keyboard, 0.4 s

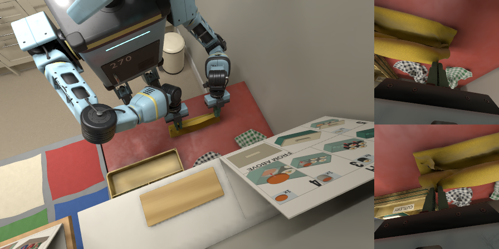R -7 858 285, 17 90 -40, 93 -1 37, 8. L 187 855 356, 15 89 -43, 94 1 34, 2. Base. Camera 964, 4 94 33, 100 -4 0

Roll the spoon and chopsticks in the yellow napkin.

R> a13 f11 w35 k6 l2 x1 L> a14 f11 w36 k6 l2 x2
